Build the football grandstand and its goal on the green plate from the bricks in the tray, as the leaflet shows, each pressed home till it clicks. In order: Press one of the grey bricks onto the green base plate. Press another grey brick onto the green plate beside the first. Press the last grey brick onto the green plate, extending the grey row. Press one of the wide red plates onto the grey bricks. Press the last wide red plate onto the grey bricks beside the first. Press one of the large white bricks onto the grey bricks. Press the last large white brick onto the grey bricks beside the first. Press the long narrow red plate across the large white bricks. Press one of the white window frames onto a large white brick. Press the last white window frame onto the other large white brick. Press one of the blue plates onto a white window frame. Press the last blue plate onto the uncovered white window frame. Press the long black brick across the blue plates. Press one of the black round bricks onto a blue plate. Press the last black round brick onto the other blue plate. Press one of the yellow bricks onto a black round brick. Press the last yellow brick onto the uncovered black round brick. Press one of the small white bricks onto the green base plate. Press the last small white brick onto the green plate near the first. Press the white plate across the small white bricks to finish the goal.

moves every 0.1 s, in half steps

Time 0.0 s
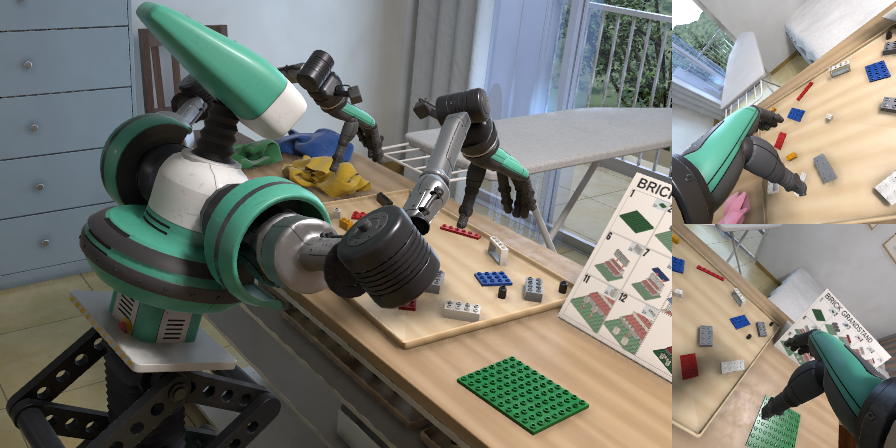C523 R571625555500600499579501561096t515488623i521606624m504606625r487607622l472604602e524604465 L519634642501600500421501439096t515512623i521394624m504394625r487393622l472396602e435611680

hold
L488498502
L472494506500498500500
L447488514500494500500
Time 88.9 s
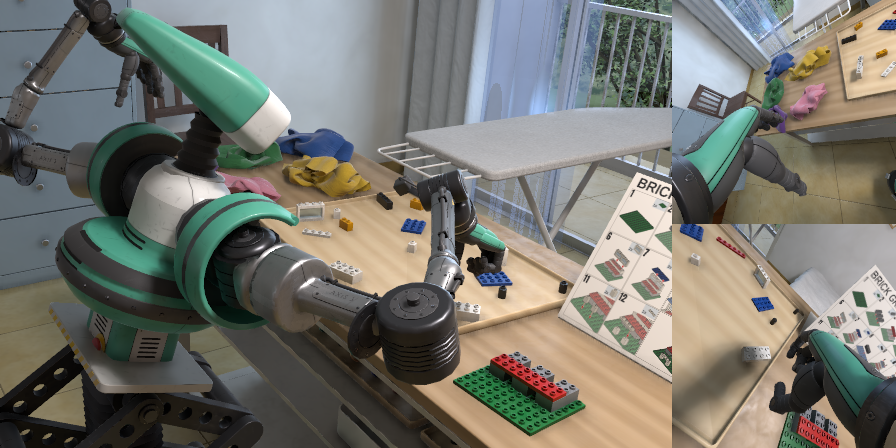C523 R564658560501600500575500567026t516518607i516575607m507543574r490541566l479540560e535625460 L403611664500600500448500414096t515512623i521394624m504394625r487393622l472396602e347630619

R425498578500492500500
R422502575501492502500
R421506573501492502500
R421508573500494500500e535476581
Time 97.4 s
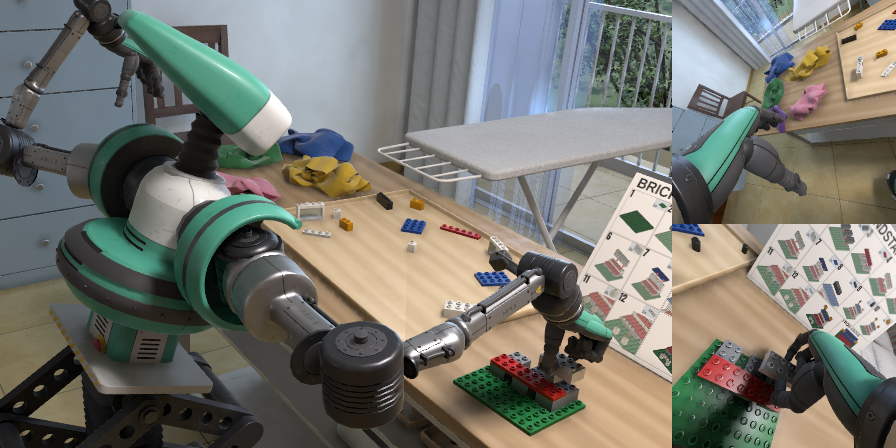C523 R599671514499600500581501559016t517525607i518567608m507544563r490542556l478541552e517631444 L403611664500600500448500414096t515512623i521394624m504394625r487393622l472396602e347630619

R492508497499500498500
R494512496
R497512499
R500510500
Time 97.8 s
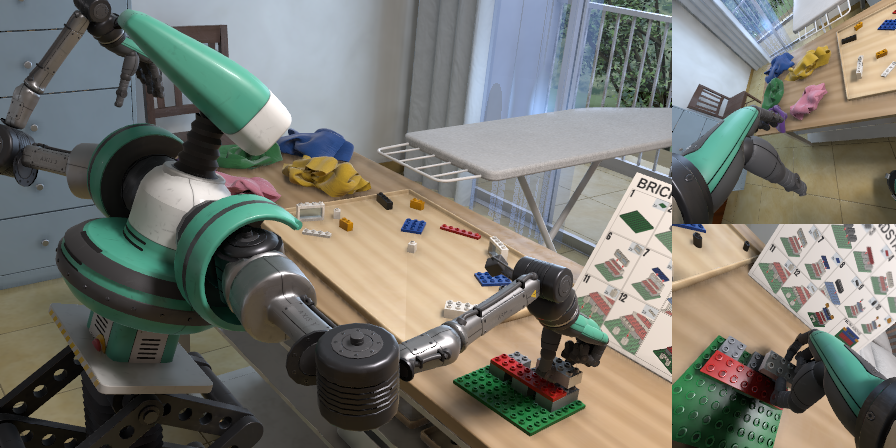C523 R598673513500600499581501559016t517525607i518567608m507544563r490542556l478541552e516632443 L403611664500600500448500414096t515512623i521394624m504394625r487393622l472396602e347630619

R500510500
R500508500
R500506500
R500504500
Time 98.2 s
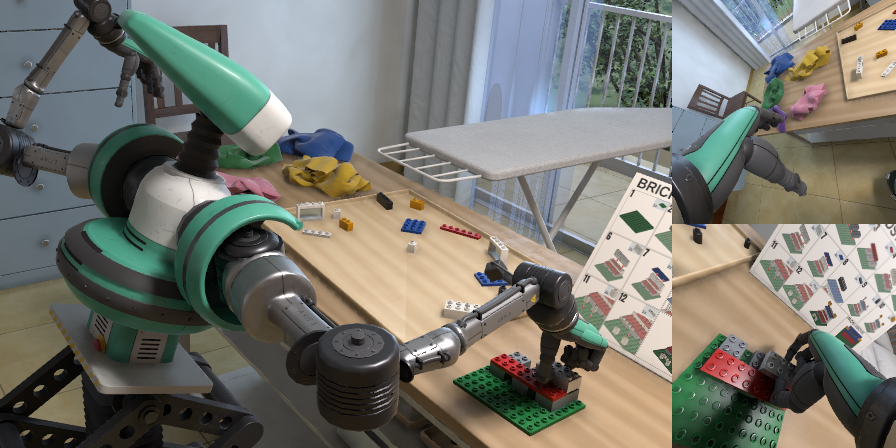C523 R598675513500600499581501559016t517525607i518567608m507544563r490542556l478541552e516632443 L403611664500600500448500414096t515512623i521394624m504394625r487393622l472396602e347630619

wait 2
Rt500503499i500495499
R500500500t500500501i500499500
Rt500499500i500501500
Rt500498500i500502500
Rt500497500i500502500
Rt500497500i500503500
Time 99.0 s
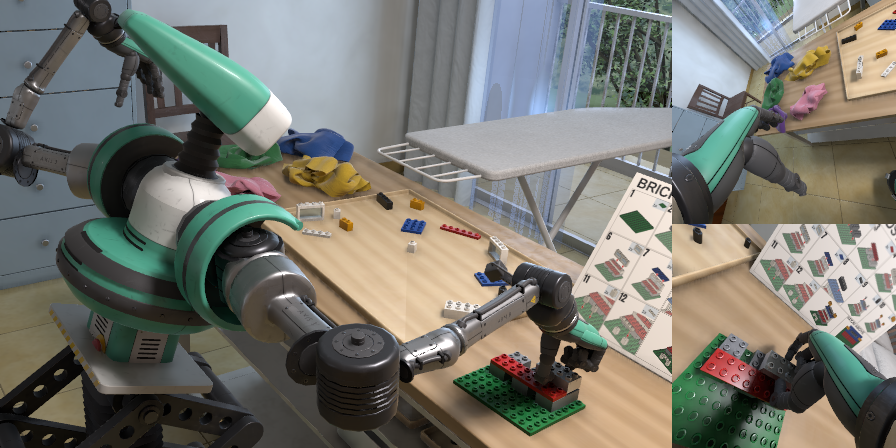C523 R598675513500600499581501559020t517522607i517570608m507544563r490542556l478541552e516632443 L403611664500600500448500414096t515512623i521394624m504394625r487393622l472396602e347630619

Rt500496500i500503500
Rt499499499i499503499m500499505r500500503l500499502
Rm500499506r500499504l501498506
Rm500500506r500498507
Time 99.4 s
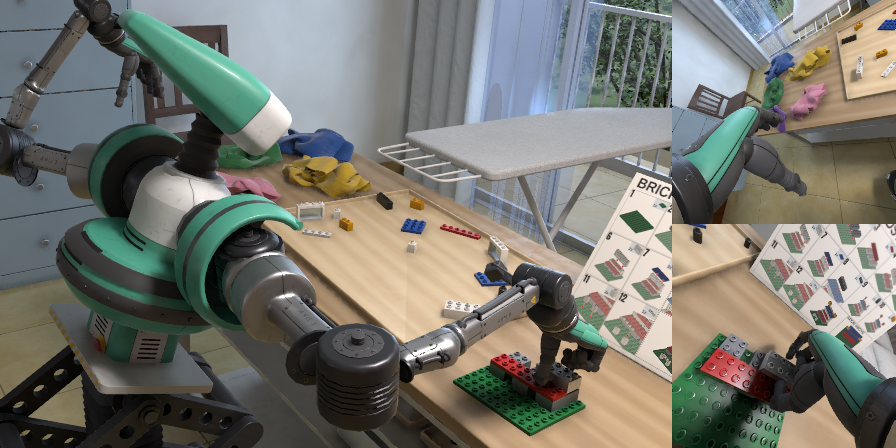C523 R598675513500600499581501559023t516520606i517573608m507543568r490541560l479539555e516632443 L403611664500600500448500414096t515512623i521394624m504394625r487393622l472396602e347630619

Rm500500506l500500503
R500498500m500500505r500499505l500500502
R500494500r500500502l500500502
R500488500m499500502r500500502
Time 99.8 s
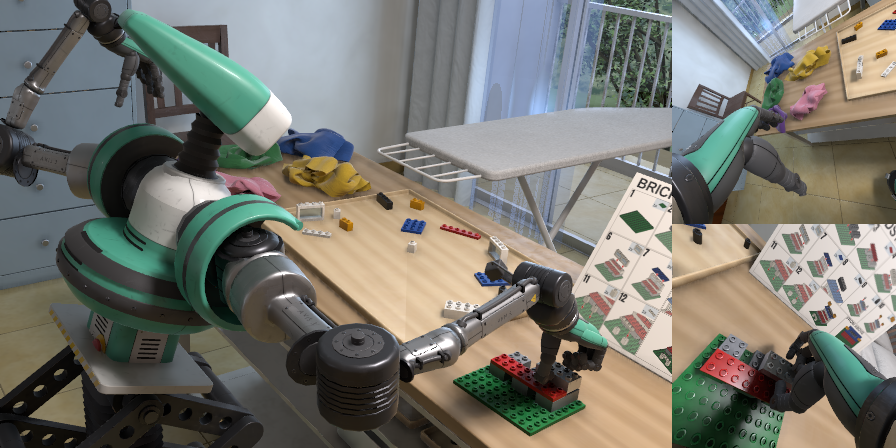C523 R598675513500600499581501559023t516521606i517573607m507543573r490540565l478539559e516632443 L403611664500600500448500414096t515512623i521394624m504394625r487393622l472396602e347630619

R500482500
R498480501
R498484501
R500492500
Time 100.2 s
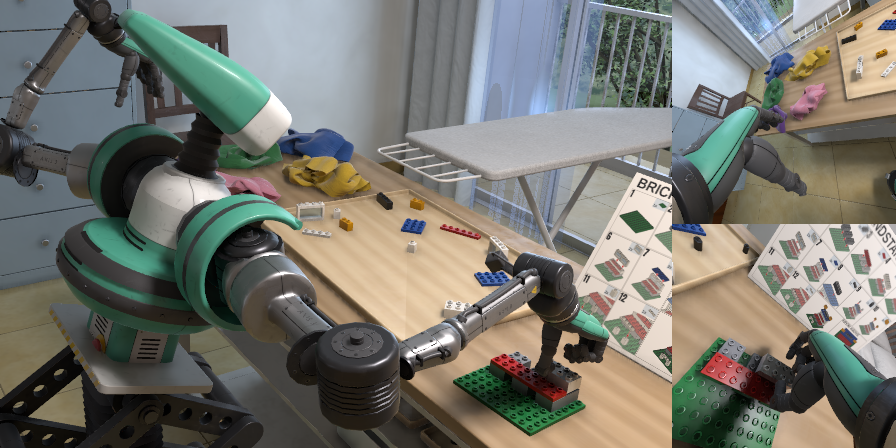C523 R598671513500600500581501559023t516521606i517573607m506543574r490540566l478539559e516631443 L403611664500600500448500414096t515512623i521394624m504394625r487393622l472396602e347630619

hold
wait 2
Rt501505500i501495500
Rt501511500i501489500
Rt501511500i501488500
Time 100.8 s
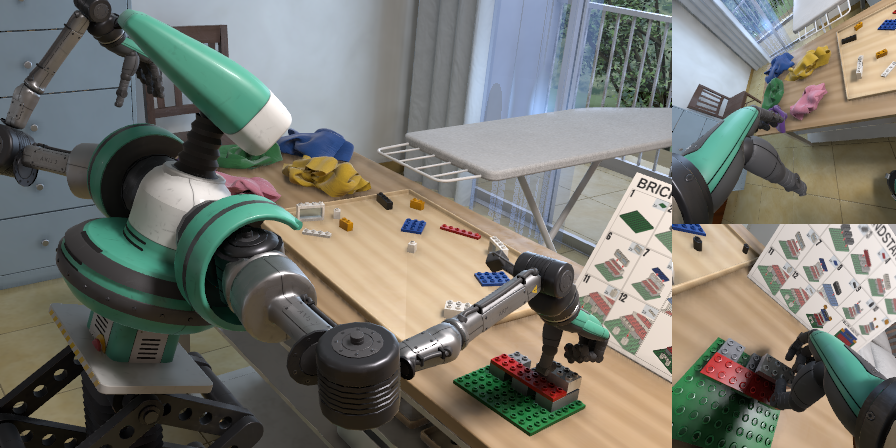C523 R598671513500600499581501559015t517525606i517568608m506543574r490540566l478539559e516631443 L403611664500600500448500414096t515512623i521394624m504394625r487393622l472396602e347630619

Rt500508500i501489500
Rt500504500i500495500
Rt500504500i500496500
Rt501500500i500498499
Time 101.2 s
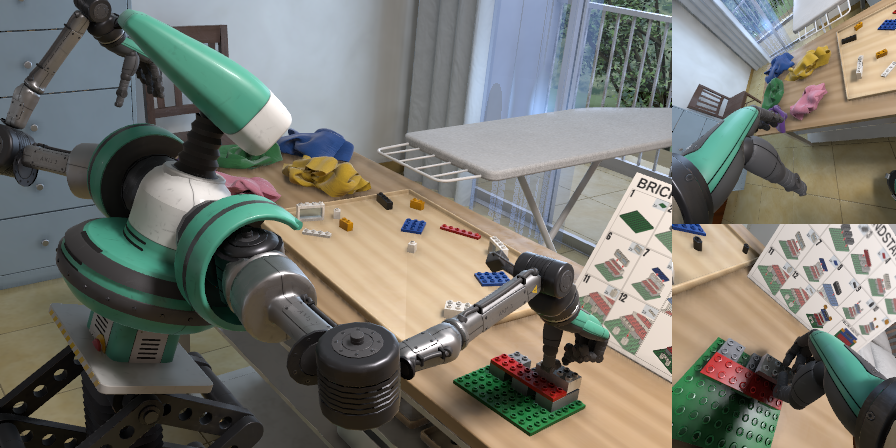C523 R598671513500600499581501559002t517534606i518559608m506543574r490540566l478539559e516631443 L403611664500600500448500414096t515512623i521394624m504394625r487393622l472396602e347630619

Rt501501497i502491496m500501498r500501498l501500499
Rt500501500i500499500m500501500r501500500l501500501
Rt500503499i500498499l501500500
Rt501509497i501494497m500500498r500500498l500500498
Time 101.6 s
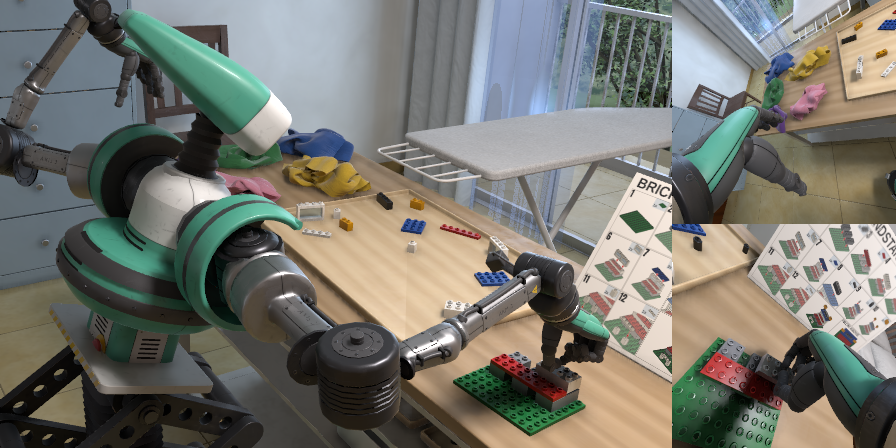C523 R598671513500600499581501559000t518536606i519555607m506544573r491540566l479539559e516631443 L403611664500600500448500414096t515512623i521394624m504394625r487393622l472396602e347630619

Rt500500501i500501501m500500501r499500501l500500501
R499498498502498499500t499499502i499504502l500500501
R499500496t499497502r500500502
R500504496502498499500
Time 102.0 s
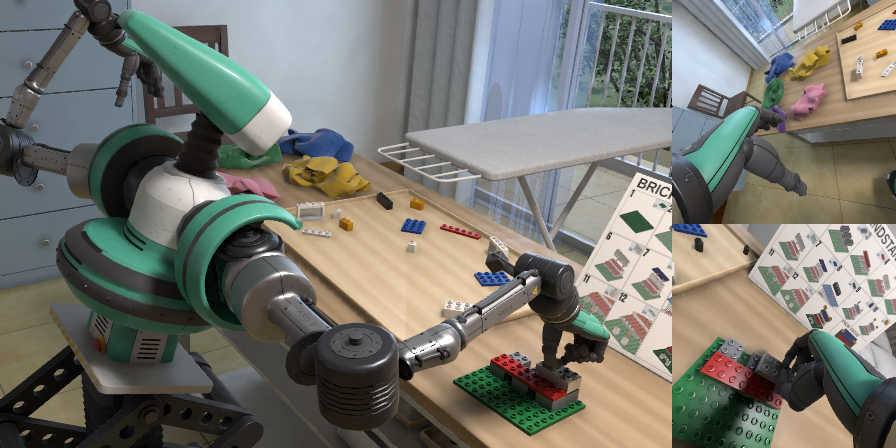C523 R598671513500600500580500560000t518537606i519557608m506544574r490540566l479539560e516632443 L403611664500600500448500414096t515512623i521394624m504394625r487393622l472396602e347630619

R499508498500498500500
R499512498
R500514500
R500518500
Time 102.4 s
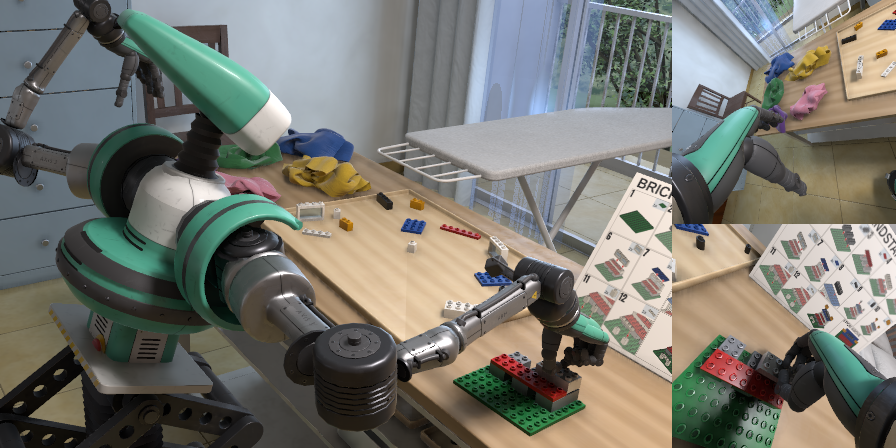C523 R598673513500600500580499560000t517537605i519557607m506544574r490540566l479539560e515632443 L403611664500600500448500414096t515512623i521394624m504394625r487393622l472396602e347630619

R500522500
R502528499
R501530497t501499503i500501502
R501530497t501499502
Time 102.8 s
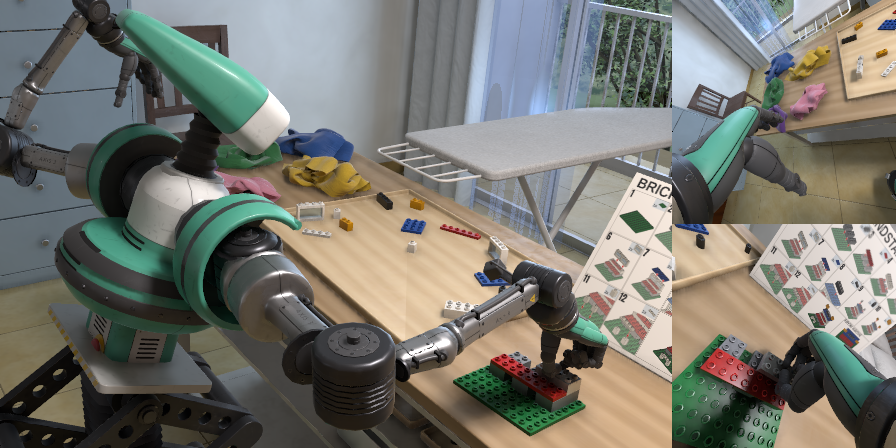C523 R598674513501600501580498560000t517537604i519556606m506544574r490540566l479539560e515631443 L403611664500600500448500415096t515512623i521394624m504394625r487393622l472396602e347630619

Rt501501501i500499501m500500499r500500499l500500499
R501518497t501504499i500497499m500500497r500500497l500500497
R499498498t501506498i501495498l501500497
R499488498t501506499m500500497r500500497
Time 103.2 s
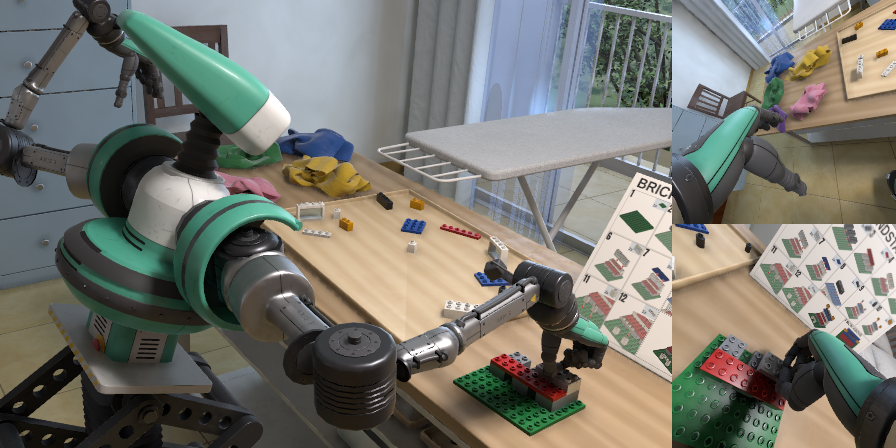C523 R598674513500600500580500560000t518541603i519554605m506544572r490540564l479539557e515632443 L403611664500600500448500414096t515512623i521394624m504394625r487393622l472396602e347630619

R499486498m500500497r500500497l501501498
Rt500496503i499504503m500500502r500500502l500500502
Rm500499504r500501503l500500502
Rt499496502
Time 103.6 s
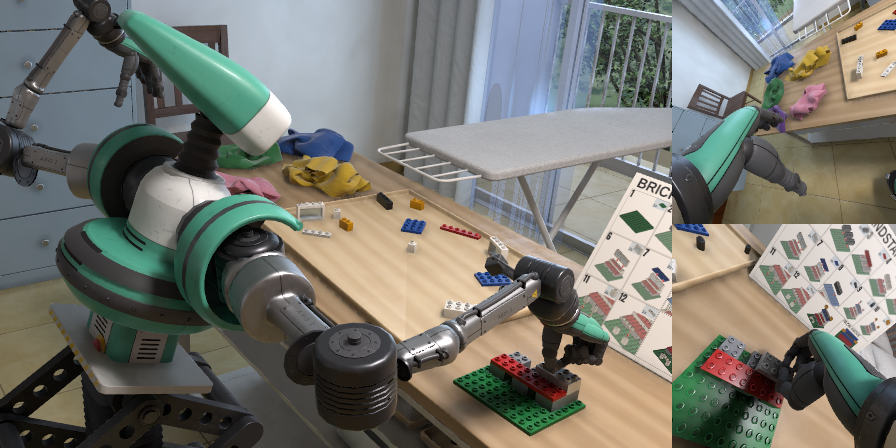C523 R598672513500600500580500560000t518539606i519556607m506543572r490540564l479539558e515631443 L403611664500600500448500414096t515512623i521394624m504394625r487393622l472396602e347630619

Rm500500502r500500502l500500502
Rt500498500i500501500
R500496500t500493502i499507500
R500492500t500490499i498512500
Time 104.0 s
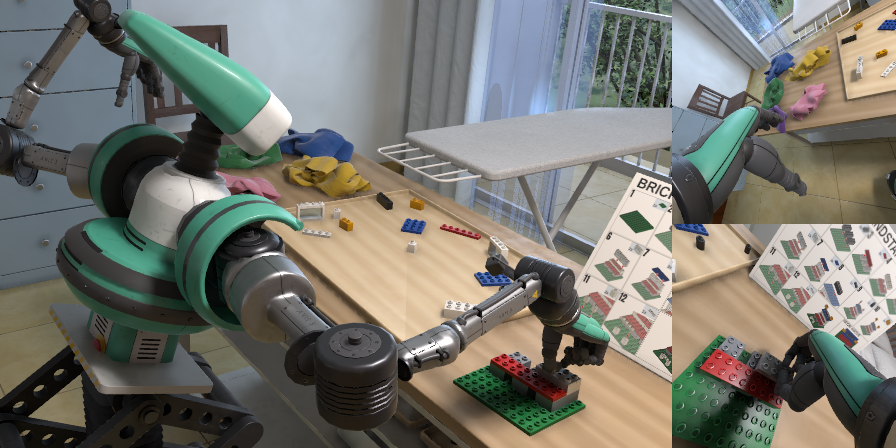C523 R598672513500600500580500560001t518535607i519559608m506543574r490540566l479539560e515631443 L403611664500600500448500414096t515512623i521394624m504394625r487393622l472396602e347630619

R499484503t499485500i498516500
R498476505500498500500t499488501i498512500
R490470519500492500500t499491502
R480470538500486500500t499496500
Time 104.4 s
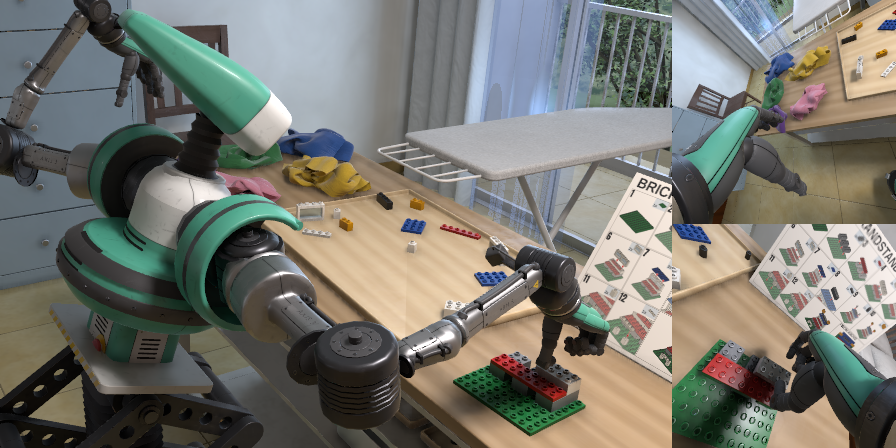C523 R597668514500600500578500562024t517520608i516575608m506543574r490540566l479539560e516631443 L403611664500600500448500414096t515512623i521394624m504394625r487393622l472396602e347630619

R468474562500480500500
R460482580500474500500
R455490590500470500500
R452496593500468500500
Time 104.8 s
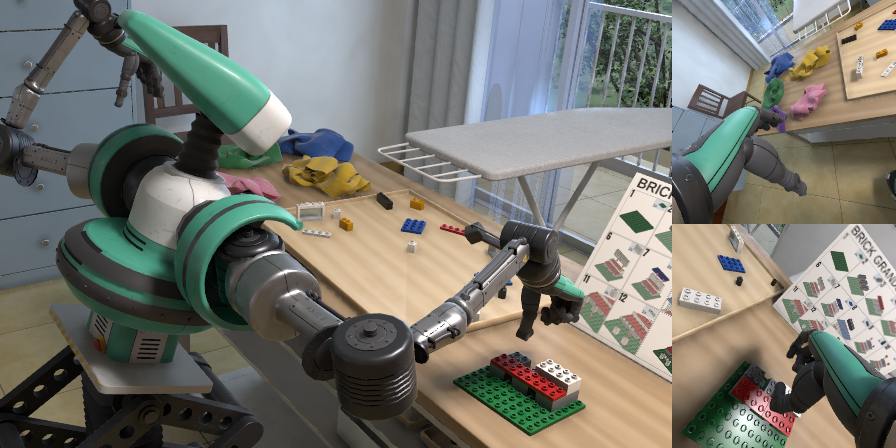C523 R590664530500600500566500575026t516519607i516575608m506543574r490540566l479539560e522630447 L403611664500600500448500414096t515512623i521394624m504394625r487393622l472396602e347630619

R451502594500468500500
R451506594500468500500
R452510593500468500500
R452514593501468502500
